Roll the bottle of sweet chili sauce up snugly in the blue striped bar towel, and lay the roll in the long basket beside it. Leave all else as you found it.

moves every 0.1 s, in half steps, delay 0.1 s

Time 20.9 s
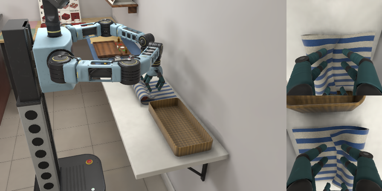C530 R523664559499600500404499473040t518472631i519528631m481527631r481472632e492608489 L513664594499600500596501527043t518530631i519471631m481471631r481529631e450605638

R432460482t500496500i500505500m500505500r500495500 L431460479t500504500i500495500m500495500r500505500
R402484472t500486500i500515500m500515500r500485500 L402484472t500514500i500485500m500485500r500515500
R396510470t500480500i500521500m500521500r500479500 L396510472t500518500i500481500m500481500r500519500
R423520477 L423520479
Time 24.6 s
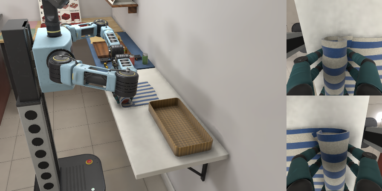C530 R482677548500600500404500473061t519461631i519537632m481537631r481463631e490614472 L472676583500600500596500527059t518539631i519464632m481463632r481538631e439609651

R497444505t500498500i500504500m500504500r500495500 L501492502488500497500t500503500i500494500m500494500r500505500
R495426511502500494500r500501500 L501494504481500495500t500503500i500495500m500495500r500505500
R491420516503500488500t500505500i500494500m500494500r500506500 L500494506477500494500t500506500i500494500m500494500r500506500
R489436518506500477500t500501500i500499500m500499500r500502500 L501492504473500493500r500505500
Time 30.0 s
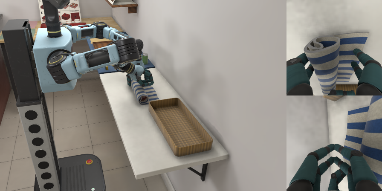C530 R516659570576561522442579483000t519496631i519505631m481504631r481494631e489588493 L500674591507597475596500527090t519553631i519447631m481446631r481552631e437613653

R414502475e499498512 Lm500501500
R433530480t500520488e503512521
R463550490e505526526
R512546503e506526516 L514500504
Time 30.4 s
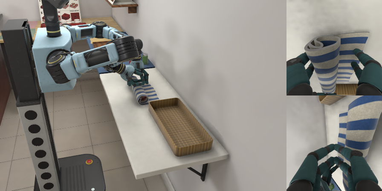C530 R505662567577560522442580484000t519496631i519505631m481504631r481494631e489589495 L500674591507597475596500527090t519553631i519447631m481446631r481552631e437613653

R558528516e502516507 L529498508
R589512524t500521488 L544498512
R606508529 L552500514
R616510531 L558502516
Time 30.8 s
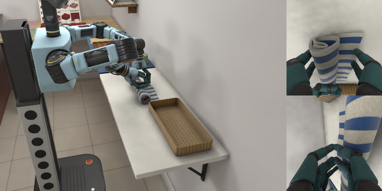C530 R515664570577560521442580483000t519496631i519505631m481504631r481494631e490590495 L505674592507597475596500527090t519553631i519447631m481447631r481552631e440613650

R618512532e504518509 L557502517
R591492524 L542502513m500502501
R554464515 L523500506
R502450501
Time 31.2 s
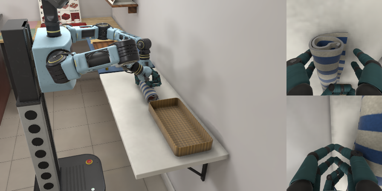C530 R531663574576562521441579483000t519496631i519505631m481504631r481494631e490591496 L513674595506597475596501527090t519553631i519447631m481446631r481552631e443614646

R456450486
R423476477e494478490
R414502475e496490499 Lm500502500
R433530480
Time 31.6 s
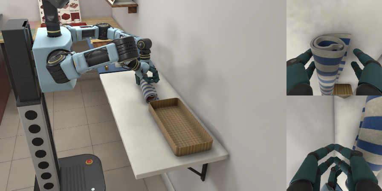C530 R524658572577560522442580484000t519496631i519505631m481504631r481494631e489588493 L513674595507597475596500527090t519553631i519447631m481447632r481552631e443613646

R464550488 L500500500
R514546504 L514500504
R558530516 L529500508
R589512524e503516511 L544498512
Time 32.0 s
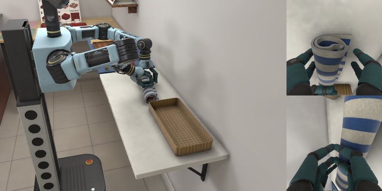C530 R521664571577560522442580484000t519496631i519505631m481504631r481494631e490591495 L515674595507597475596500527090t519553631i519447631m481447631r481552631e444614645

R606508529e502516517 L552500514m500501500
R613508533e502522523 L557502517
R613508534e501524527 L555502517
R588488526498500508500e499510518 L542502513
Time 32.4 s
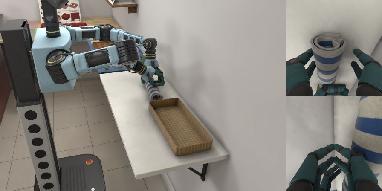C530 R536664575576561521441579483000t519496631i519505631m481504631r481494631e490592497 L522674597506597475596501527090t519553631i519447631m481447631r481552631e448614640

R552460516495500519500 L523500506
R514448504492502531500t500516491i500476485m500477485r500524485 L508498502501500498500
R481456495491500541500t500507496i500488494m500489494r500512494
R463474490490500545500t500486500i500512500m500513500r500489500 Lm500502500
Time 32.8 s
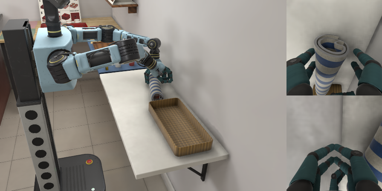C530 R544659577566573518430569480000t519496631i519506631m481505631r481494631e489590498 L527674599507597475596500527090t519553631i519447631m481447631r481552631e450614636

R459486489489500547500t500489501m500513501r500488501
R459494489487500548500t500486500i500514500m500514500r500486500 Lm500502500
R461500490487500550500t500492500i500508500m500508500r500492500
R467502491487500550500t500488500i500512500m500512500r500488500
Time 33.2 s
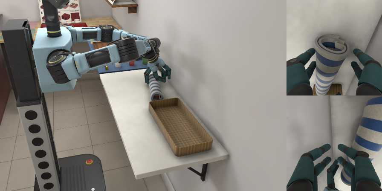C530 R537658575545588512415547476022t519481631i519519631m481518631r481481631e489590498 L527674599507597475596500527090t519553631i519447631m481447631r481552631e450614636

R475504493487498548500t500492500i500506500m500507500r500494500
R481506495487498548500t500488500i500513500m500513500r500487500
R486508496487500548500t500495500i500505500m500505500r500495500
R488512497488500546500t500489500i500514500m500513500r500486500
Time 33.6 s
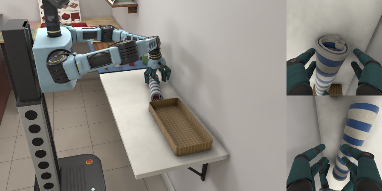C530 R534659574523597506407524474043t519470631i519528631m481528631r481472631e490593501 L527674599507597475596500527090t519553631i519447631m481447631r481552631e450614636

R490512497489500541500t500480500i500522500m500522500r500478500
R490508497492500529500t500475500i500527500m500527500r500473500
hold
Lm500501501
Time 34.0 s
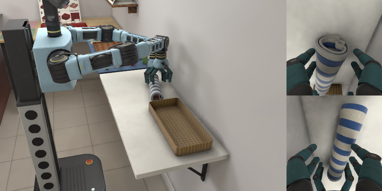C530 R532661574501600501404501473088t519447632i519551632m481551632r481449632e488599510 L527674599507597475596500527090t519553631i519447631m481447631r481552631e450614636

hold
hold
hold
R479504492500510500500 Lm500501500
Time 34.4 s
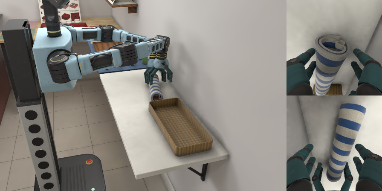C530 R532661574500600500404500473100t519442631i519558631m481558631r481442631e488600511 L527674599507597475596500527090t519553631i519447631m481447632r481552631e450614636

R465512484500522500500
R460534481500532500500
R465554482500532500500t500505500i500495500m500496500r500504500
R478570490500524500500
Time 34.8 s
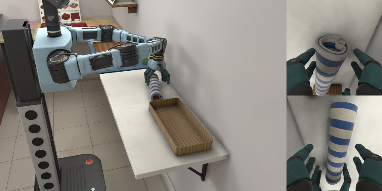C530 R527664572501600500401501484099t519442631i519558631m481558631r481442631e489599507 L527674599507597475596500527090t519553631i519447631m481447631r481552631e450614636

R487572494t500509500i500490500m500491500r500509500 L498496501
R494556498t500511500i500489500m500489500r500511500 L497482505
R497538497t500511500i500489500m500489500r500511500 L494460513
R499520498t500511500i500489500m500489500r500511500 L491430525
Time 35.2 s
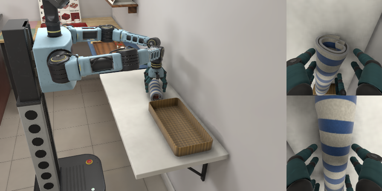C530 R526675572500600500400500493073t519456631i519546631m481546632r481454632e490604505 L527672599507597475596500527090t519553631i519447631m481447631r481552631e450613637

R500508500t500511500i500489500m500489500r500511500 L486412536
Rt500512500i500489500m500489500r500511500 L488426530
Rt500512500i500489500m500489500r500511500 Lm500500499
Rt500511500i500488500m500489500r500512500 Lm500499500
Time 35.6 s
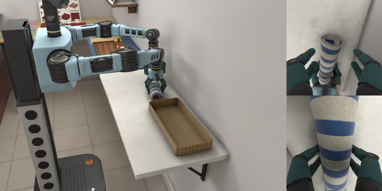C530 R526676572500600500400500492055t519466631i519537632m481538632r481464632e490604506 L525661604507597475596500527090t519553631i519447631m481448631r481553631e448609640

Rt500501499i500499499m500499499r500506499 Lm500499500
Rt500510497i500485497m500485497r500514497
Rt500519495i500471493m500471493r500526492
R499496498t500524493i500463489m500463489r500534488 L496498501
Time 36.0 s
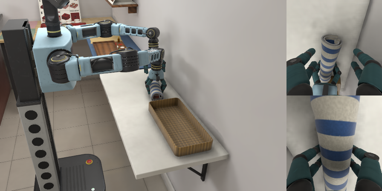C530 R526677572500600500400500492052t519469631i519537631m481537631r481468631e490604506 L525660604507597475596500527090t519553631i519447631m481447631r481553631e448608641

R497484495i500464489m500464489 L488494505
R496468493t500523493m500464489 L477488515t500504500i500496500m500496500r500505500
R493436481 L459476530
R492410467e504450464 L438464546t500506500i500494500m500494500r500506500
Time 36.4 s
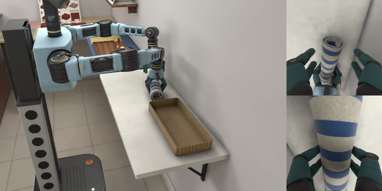C530 R526674571501600500400501492049t519470630i519535631m481535631r481470631e490604505 L524659606507597475596500527094t519555631i519445631m481445631r481555631e447608642

R500400444500498500500e502442445 L425456555r500504500
R510404424499496502500 L418454559t500505500i500494500m500495500r500506500
R523428405499492502500 L417456561r500504500
R535452391501492502500 L419456561t500505500i500494500m500494500r500506500e425482555
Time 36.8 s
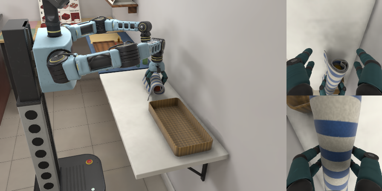C530 R527658561501600500400501490049t519470630i519535631m481535631r481470631e491593493 L511652616508597475596499527108t519562631i519438631m481438631r481562631e434605655

R541476385501490502500 L419456561m500496500
R544490381499490502500 L422456558
R546498382499490502500 L441468542
R546500382500492500500i500465489 L464480526
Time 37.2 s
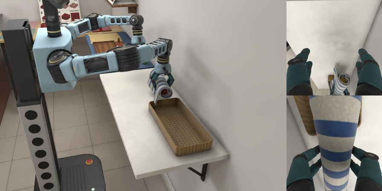C530 R533656545500600500401500485048t519470630i519535631m481535631r481470631e490593482 L500646625508597475596499527112t519566631i519434631m481434631r481566631e425603661

R548500382500492500500 L483490510
R549500381500492500500
R546500382500490500500
R546500382500490500500
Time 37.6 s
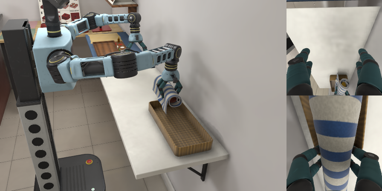C530 R542657526500600500402500481048t519470630i519535631m481535631r481470631e489594471 L497644627507597475596500527112t519566631i519434631m481434631r481566631e421603663

R546498384498490499500
R546498382498492499500
R546500384498492499500
R545500386500492500500
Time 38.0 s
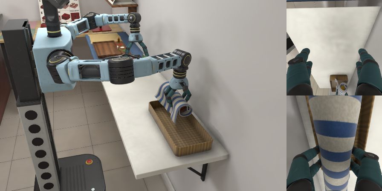C530 R550657505500600500403500475048t519470630i519535631m481535631r481470631e486597462 L497644627507597475596500527112t519566631i519434631m481434631r481566631e421603663

R540498399500492500500e496504491
R531496415500492500500
R519496445
hold
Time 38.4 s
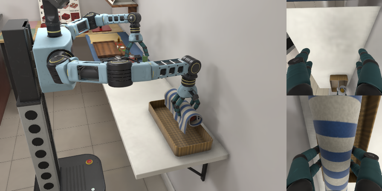C530 R556658491500600500404500471048t519470630i519535631m481535631r481470631e486598460 L498644627507597475596500527112t519566631i519434631m481434631r481566631e421603663

hold
hold
hold
hold
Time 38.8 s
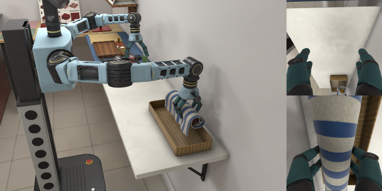C530 R557658489500600500404500470048t519470630i519535631m481535631r481471631e485598460 L497644627507597475596500527112t519566631i519434631m481434631r481566631e421603663

hold
R495494503 L496500501
hold
hold
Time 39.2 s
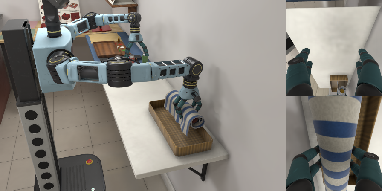C530 R557658489500600500404500470048t519470630i519535631m481535631r481471631e485598460 L497644627507597475596500527112t519566631i519434631m481434631r481566631e421603663

hold
L496498501
hold
hold
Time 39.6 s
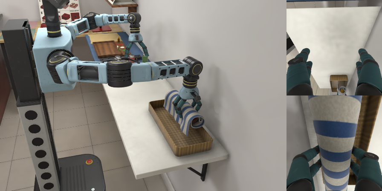C530 R557658489500600500404500470048t519470630i519535631m481535631r481471631e485598460 L497644627507597475596500527112t519566631i519434631m481434631r481566631e421603664

R496494501
hold
hold
hold
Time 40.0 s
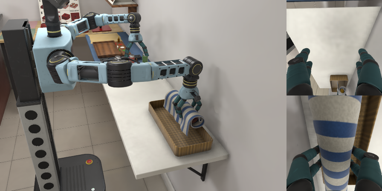C530 R557658489500600500404500470048t519470630i519535631m481535631r481471631e485598460 L497644627507597475596500527112t519566631i519434631m481434631r481566631e421603664

hold
hold
hold
hold
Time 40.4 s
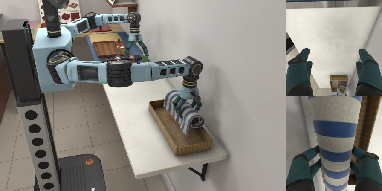C530 R557658489500600500404500470048t519470630i519535631m481535631r481471631e485598460 L497644627507597475596500527112t519566631i519434631m481434631r481566631e421603664

R500518492
R502542484
R503560482
R495562486
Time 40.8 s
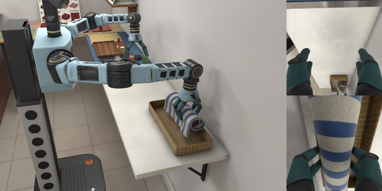C530 R557662488500600500404500470048t519470630i519535631m481535631r481471631e486599460 L497644627507597475596500527112t519566631i519434631m481434631r481566631e421603664

R480550490
R461536490
R447524488
R444518485
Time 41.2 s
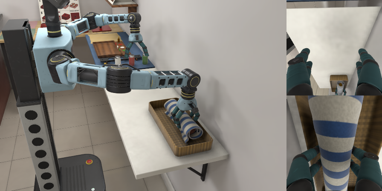C530 R553671486501600500404500470048t519470630i519535631m481535631r481471631e484602455 L497644627507597475596500527112t519566631i519434631m481434631r481566631e421603664

R454516488
R469520494m500465489
R482518497t500514497i500475495m500475494r500521494
R492514500t500496501i500496500m500495500r500499500
